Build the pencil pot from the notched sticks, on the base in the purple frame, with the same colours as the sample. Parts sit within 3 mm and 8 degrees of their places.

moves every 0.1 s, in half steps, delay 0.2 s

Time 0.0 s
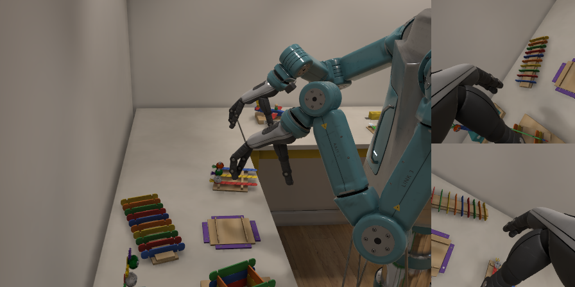C523 R530612543500600500404500528096t515488623i521606624m504606625e597586591 L530611465500600500596500472096t515512623i521394624m504394625e582618421

hold
B502497500
B507490500
B513481500
B520471500
B526463500
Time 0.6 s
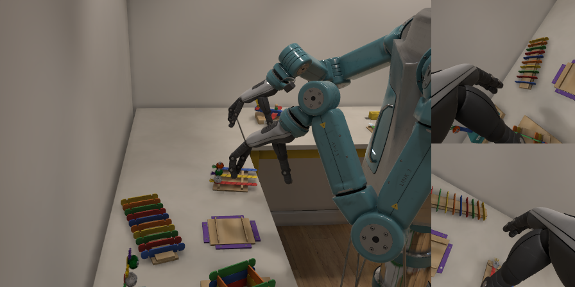C523 R529612545500600500404500528096t515488623i521606624m504606625e596586593 L529611467500600500596500472096t515512623i521394624m504394625e582618423

B531456500
B534451500
B537448499
B538447499
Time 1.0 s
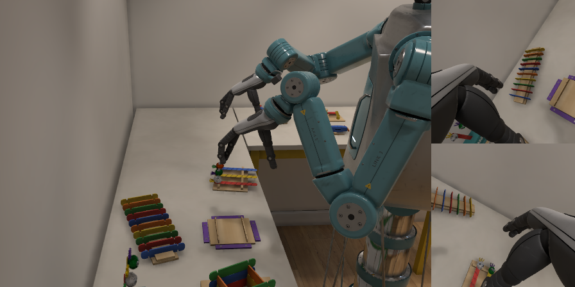C523 R522612565500600500404500528096t515488623i521606624m504606625e590586611 L522611487500600500596500472096t515512623i521394624m504394625e576618441

B537447500
B535449500
B532453500
B529459500
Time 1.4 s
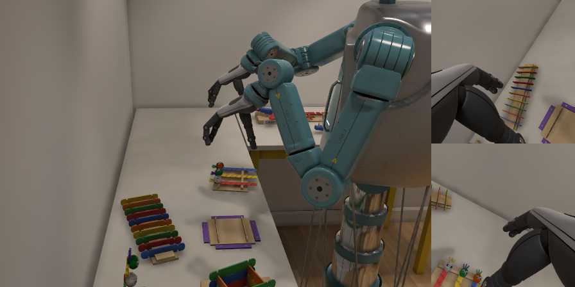C523 R512612596500600500404500528096t515488623i521606624m504606625e579586644 L512611518500600500596500472096t515512623i521394624m504394625e564618474

B524466500
B518474500
B511484500
B505493500
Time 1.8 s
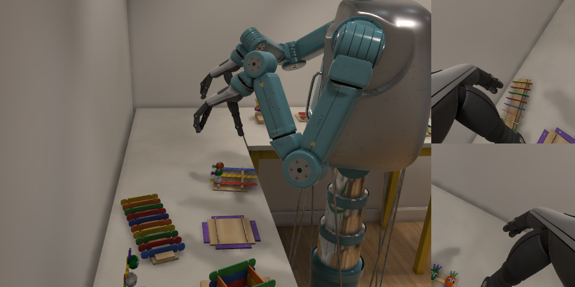C523 R506612614500600500404500528096t515488623i521606624m504606625e573586662 L505611536500600500596500472096t515512623i521394624m504394625e558618492

hold
hold
hold
hold
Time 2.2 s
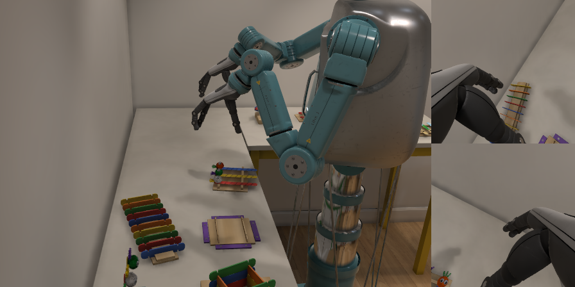C523 R505612615500600500404500528096t515488623i521606624m504606625e572586664 L505611537500600500596500472096t515512623i521394624m504394625e557617494

hold
hold
hold
R500508500e503520493 L500508500e500508502
R500522500e503546485 L500522500e501524504
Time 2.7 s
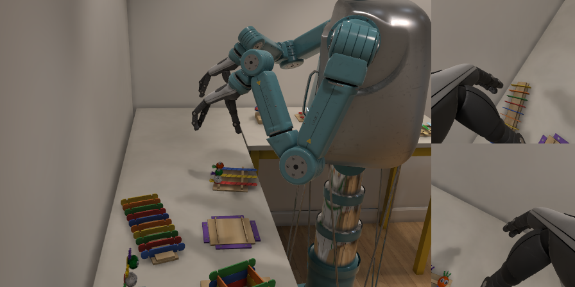C523 R505612615500600500404500528096t515488623i521606624m504606625e572586664 L505611537500600500596500472096t515512623i521394624m504394625e557618494

R500540500e503568481 L500538500e501540506
R498552500e505578481 L498550500e505548507
R500560500e506580479 L496562503500500498500e514552508
R500552500e503572483 L496558503e507548507
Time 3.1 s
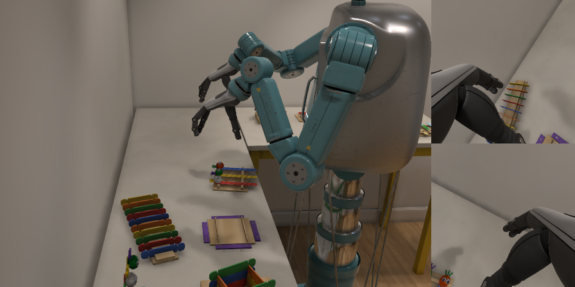C523 R505618616500600500404500528096t515488623i521606624m504606625e573594661 L505617537500600500596500472096t515512623i521394624m504394625e558622495

R500544500e500564486 L496552501500500498500e501546504
R500542500e498562486 L498550500499500496500e496544503
R500542500e500562486 L498552500e498544500
R500540500e499562484 L498552500497500496500e496544501
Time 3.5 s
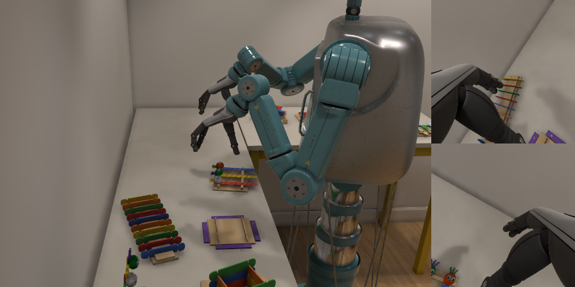C523 R505629615500600500404500528096t515488623i521606624m504606625e574610658 L504629538502600500596498472096t515512623i521394624m504394625e560633496

R500536500e497562482 L498546500e492544503
R500524500e492558479 L498532500500500498500e485540509
Re495538481 L498514500e489522506
hold
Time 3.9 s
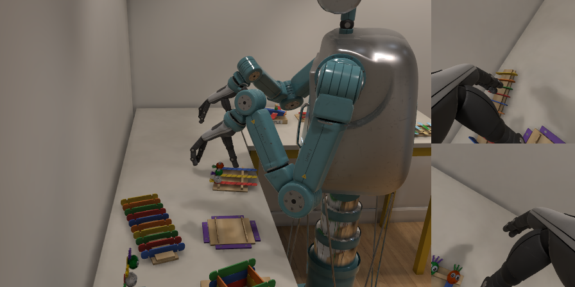C523 R505637616500600500404500528096t515488623i521606624m504606625e574623655 L504640538504600498596496472096t515512623i521394624m504394625e559642496

hold
hold
hold
hold
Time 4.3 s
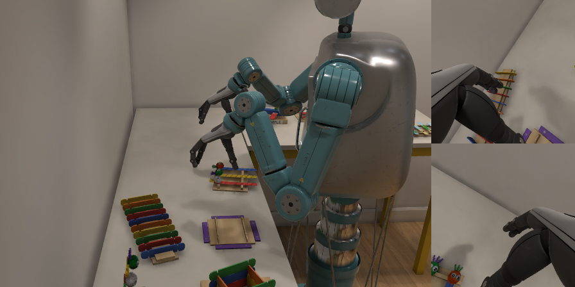C523 R505637615500600500404500528096t515488623i521606624m504606625e573628652 L504640538504600499596495472096t515512623i521394624m504394625e557645497

hold
Li501500500m501500500
Li502500500m502500500
hold
Li502500500
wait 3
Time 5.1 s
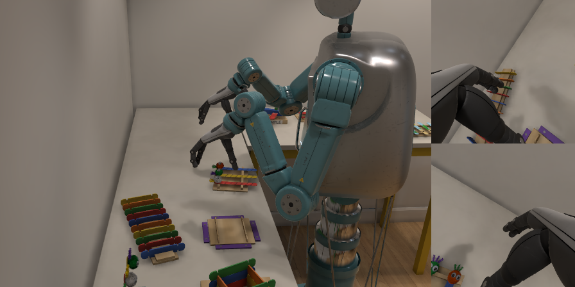C523 R505637615500600500404500528096t515488623i521606624m504606625e573628652 L504640538504600499596495472096t515512623i524395624m506394625e558645497

L492504491500504500500t500497501i500506501m500503500e492496477
L482508481500506500500t500492501i500512501m500509500e486492456
R500500500 L472510468500512502500t500489501i500514501m500512500e491492449
L467512461500516502500t500488500i500512500m500512500e500492451
L466514459500520502500t500489500i500511500m500512500e504492453
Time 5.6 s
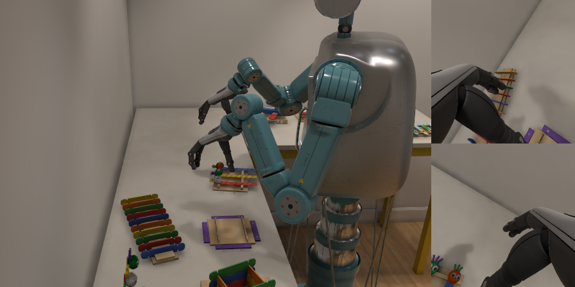C523 R505637615500600500404500528096t515488623i521606624m504606625e573628652 L501642534504600498595496468086t515505625i524406626m506402625e556644490

L464514458503522504500t500488500i500511500m500512500
L464514458503522504500t500486500i500511500m500512500
L464512458503524504500t500488500i500512500m500512500
L464512458503526504500t500489500i500512500m500512500
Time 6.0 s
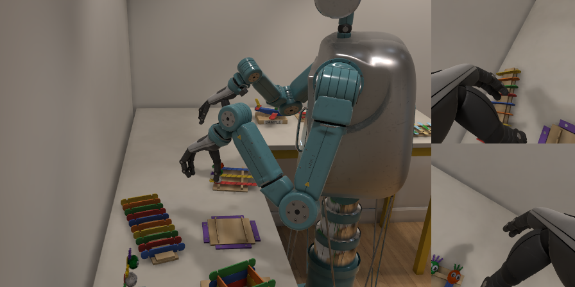C523 R505637616500600500404500528096t515488623i521606624m504606625e573628652 L494644526502600499589498455061t515492624i524418626m506415625e556642482

L464514458503528504500t500490500i500513500m500512500
L464514458501528504500t500491500i500513500m500512500
L464514458501528504500t500490500i500507500m500512500
L464516458503528504500t500490500i500506500m500505500
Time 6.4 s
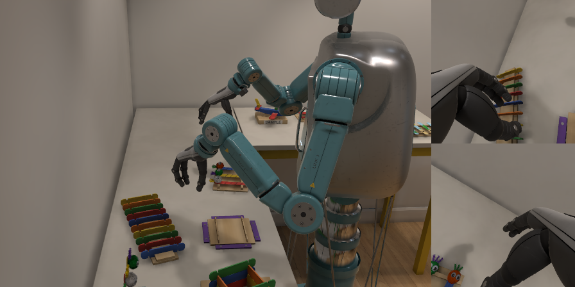C523 R505637616500600500404500528096t515488623i521606624m504606625e573628652 L485647516500600501577501437029t515478624i524435626m506431625e555638471

L466518459505528503500t500490500m500505500
L466520459505526503500t500499499i500504499m500502499
L466520459503526504500t500496498i499504498m500506498
L466522459502526502500t500499500i500501500m501500500
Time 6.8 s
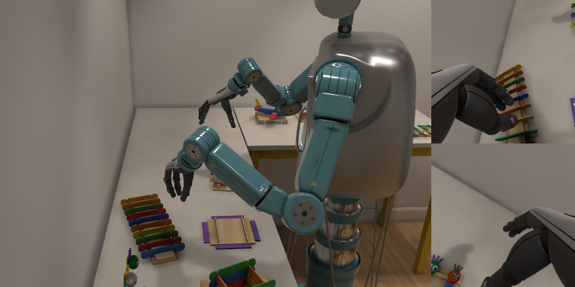C523 R505637616500600500404500528096t515488623i521606624m504606625e573628652 L478651508498600504563504422012t515467624i524441626m506439625e553634465

L467526461502524502500t500495500i500501500m500501500
L469532465502522502500t500493499i500502500m500501500
L472536468502520502500t501491497i499504498m500504498
L477542472502518502500t500501501i500498501m500500501
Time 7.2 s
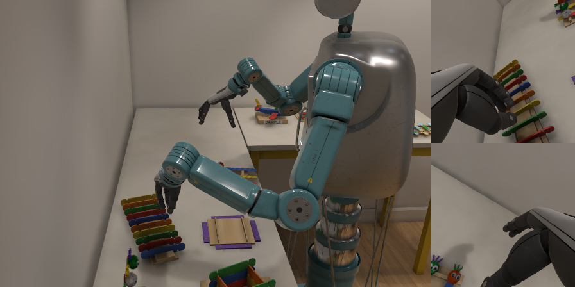C523 R505637616500600500404500528096t515488623i521606624m504606625e573628652 L471656500497600506548507412007t515464624i524443625m506441625e548630462

L482546477500516502500i500496501m500499501
L487542486500510502500
L495534493
L500520500t500501500
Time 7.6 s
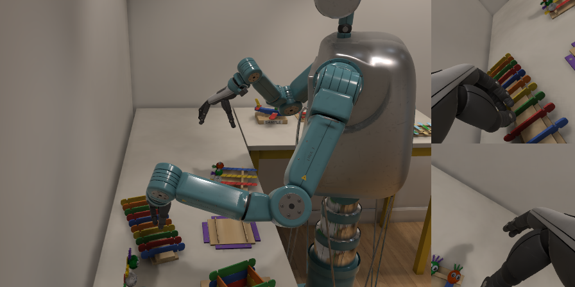C523 R505638616500600500404500528096t515488623i521606624m504606625e573628652 L467665495497600508538508408008t515464624i523441625m506441625e544629462

hold
hold
hold
L500516500500502500500
L502532502e502510514
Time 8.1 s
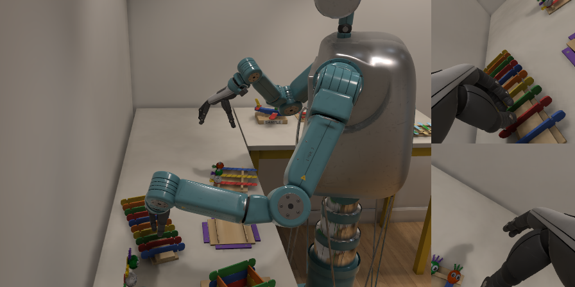C523 R505637616500600500404500528096t515488623i521606624m504606625e573628652 L467668495497600508538508408009t515465624i523441626m506441625e544629463

L502536502
L500532502
L500526500
L500520500
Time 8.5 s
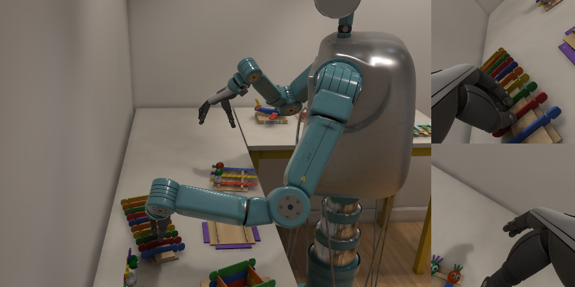C523 R505638616500600500404500528096t515488623i521606624m504606625e573628652 L467674495497600508537509407009t515465624i523441626m506441625e545631465

L500512500
hold
hold
Lt500497500i500503500m500502500
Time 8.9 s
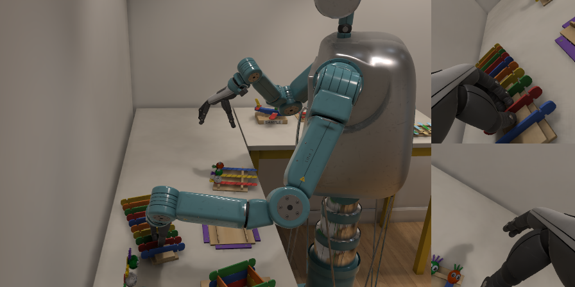C523 R505637616500600500404500528096t515488623i521606624m504606625e573628652 L467677495497600508537508407009t515465624i523441626m506441625e545631466

Lt500495500i500505500m500505500
Lt500495500i500506500
Lt500495500i500506500m500505500
L500498500t500499500i500503500m500501500
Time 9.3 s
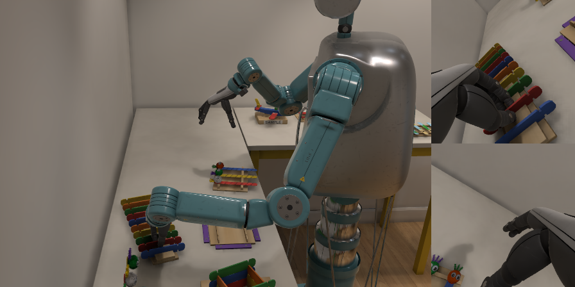C523 R505638616500600500404500528096t515488623i521606624m504606625e573628652 L467677495497600508537508407003t515462625i524444626m506444625e545631466

L500488500t500495498i500502499m500501499
L504474501t501491496i499503498m500503498
L523460506500502500500t501488496i499504498m500504498
L547454512500506500500t501490497
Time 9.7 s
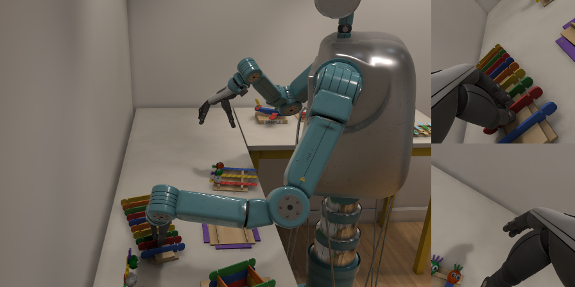C523 R505638616500600500404500528096t515488623i521606624m504606625e573628652 L468675495497600508537508407000t515461624i524446626m506446625e545631465

L574466517500512500500t501490497i499506498m499505498
L593482522500516500500
L604494524500518498500
L606498526500520498500e573510487
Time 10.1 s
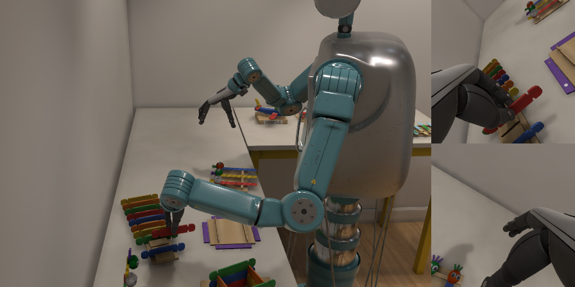C523 R505638616500600500404500528096t515488623i521606624m504606625e573628652 L482668498497600508530508405000t515460624i524447626m506446625e556632460

L604500526500522498500e572506492
L602504527502522498500e572502493
L596512524502518500500
L583522522500514500500
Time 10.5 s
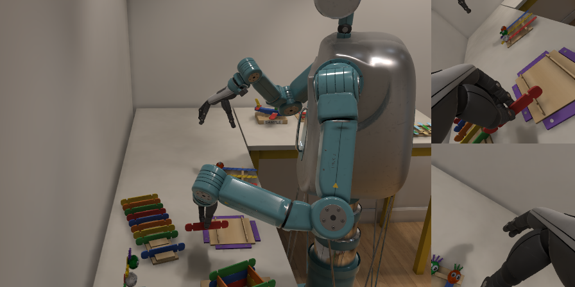C523 R505637616500600500404500528096t515488623i521606624m504606625e573628652 L504667504498600507515508401000t515460624i524447626m506446625e572633458

L553526513500508498500
L525526506500504498500
L506518501
L500508500
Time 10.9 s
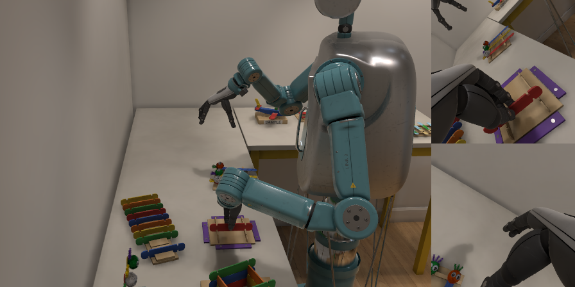C523 R505637616500600500404500528096t515488623i521606624m504606625e573628652 L516672507499600508509508401000t515460624i524447626m506446625e581633458

hold
hold
L500504500502496502500
L502510502503494504500
L502516502
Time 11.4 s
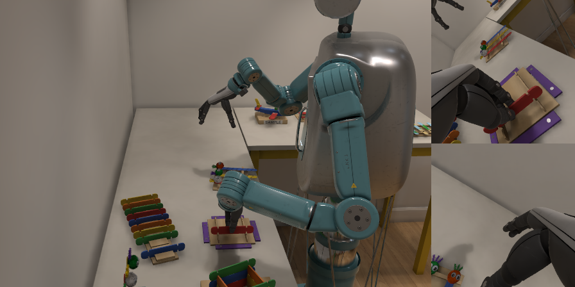C523 R505638616500600500404500528096t515488623i521606624m504606625e573628652 L516673507499600507509507401000t515460624i524447626m506446625e582633458

L502518502
L500516500
L500514500
hold
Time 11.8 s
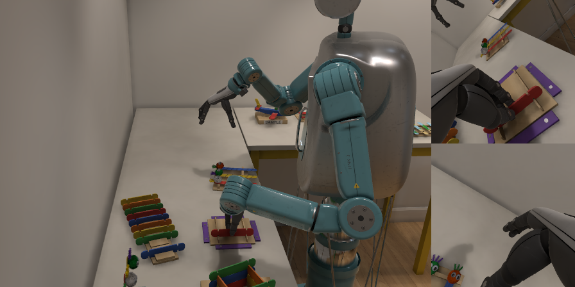C523 R505638616500600500404500528096t515488623i521606624m504606625e573628652 L516677507498600509511509401000t515460624i524447626m506446625e584634459

hold
hold
Lt501495499i499503499m500503499
Lt501500500i500501500m500501500
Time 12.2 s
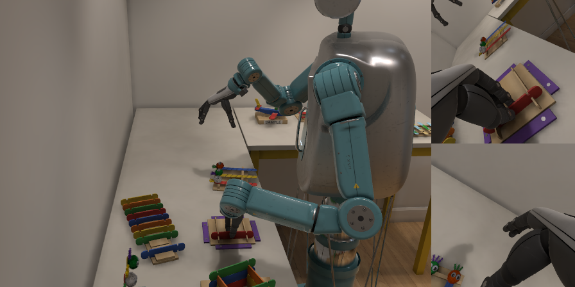C523 R505638616500600500404500528096t515488623i521606624m504606625e573628652 L516678507497600509511509401000t515460624i524447626m506446625e584634460

Lt500501500i500499500m500499500
Lt500501500i500498500m500498500
Lt500502500i500497500m500497500
Lt500502500i500497500m500497500
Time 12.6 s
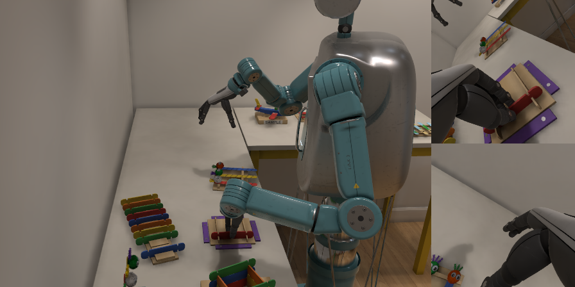C523 R505638616500600500404500528096t515488623i521606624m504606625e573628652 L516678507497600509511509401001t515462625i525446626m506445626e584634460

Lt500503500i500496500
Lm500498500
hold
hold
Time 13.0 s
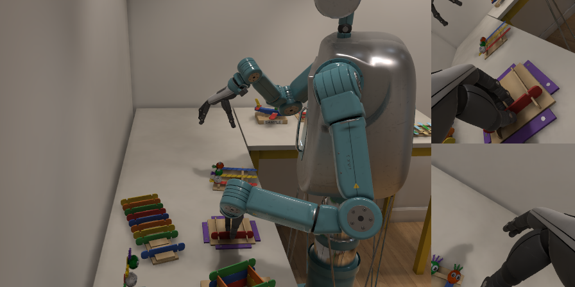C523 R505638616500600500404500528096t515488623i521606624m504606625e573628652 L516678507497600508511509401008t515465625i524441626m506442626e585634460

L500492500
L500478500i499500500
L487460504500498500500
L464444512500494500500e460506501
L437450523500492500500e431514512
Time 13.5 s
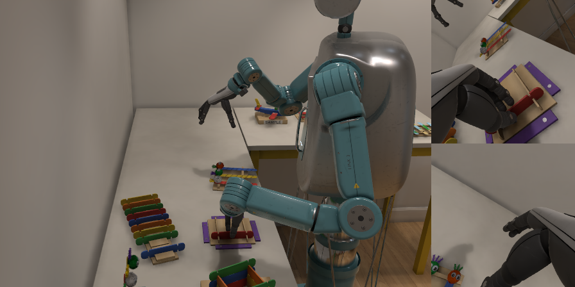C523 R505638616500600500404500528096t515488623i521606624m504606625e573628652 L516676507497600508511509401009t515465625i524441626m506441626e584633459

L412472532500490500500e411516524
R500500500 L397492536500488498500e403514535
L391500539500486498500
L393500541500484500500
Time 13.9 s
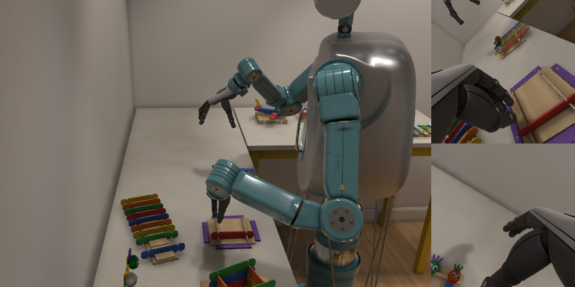C523 R505637616500600500404500528096t515488623i521606624m504606625e573628652 L501667513497600508517508402009t515465625i523441626m506441626e566636463

L393500541500484502500
L393500541500484502500
L393502539500486500500
L395504539502488500500
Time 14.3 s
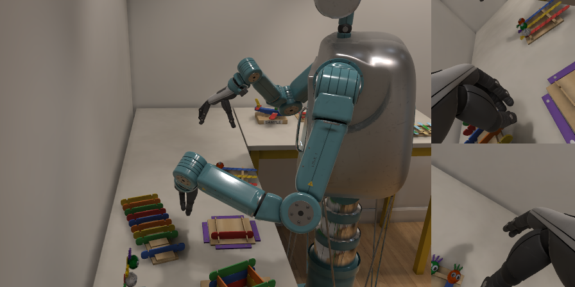C523 R505638616500600500404500528096t515488623i521606624m504606625e573628652 L482667520498600508527508404009t515465625i523441626m506441626e551636470

L399510538500490502500
L420518530500492502500
L451524519
L477522510500498502500
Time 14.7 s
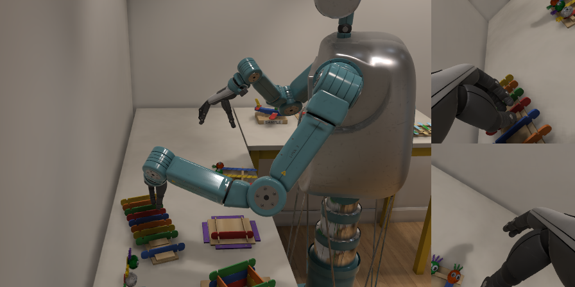C523 R505638616500600500404500528096t515488623i521606624m504606625e573628652 L459668528498600508535508407009t515465625i523441626m506441626e533632482

hold
hold
hold
L500516500
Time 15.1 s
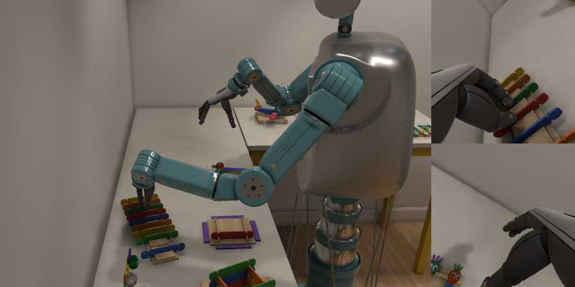C523 R505638615500600500404500528096t515488623i521606624m504606625e573628652 L453671531497600508537509407009t515465625i523441626m506441626e528629486

L500530500
L502530500
L502522500
L502514500
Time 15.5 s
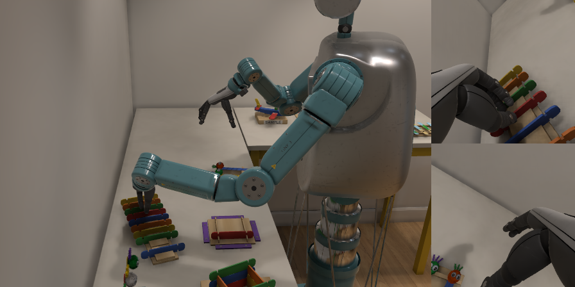C523 R505638616500600500404500528096t515488623i521606624m504606625e573628652 L453675531497600508537509407009t515465625i523441626m506441626e529630487

L500506500
hold
Lt500496500i500504500m500503500
Lt499494500i500506500m500505500
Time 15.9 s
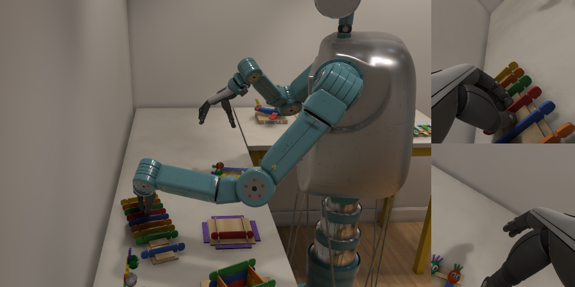C523 R505637616500600500404500528096t515488623i521606624m504606625e573628652 L453677531497600508537509408009t516465625i523441626m506441626e529630487

Li500506500m500505500
Lt500494499i500506499m500506499
L500498500i500502499m500501499
L500486500t501492497i499503498m500502498
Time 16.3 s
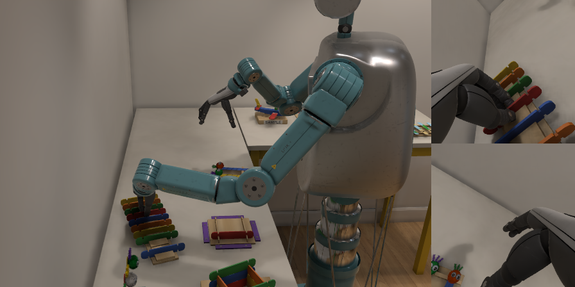C523 R505638616500600500404500528096t515488623i521606624m504606625e573628652 L453677531497600508537509408001t515461625i524445626m506445626e529630487

L504470499t501488496i499504498m500503498
L522452498500502500500i499506498m500504498e514508489
L546442498500504500500m500505498
L577454497500508500500
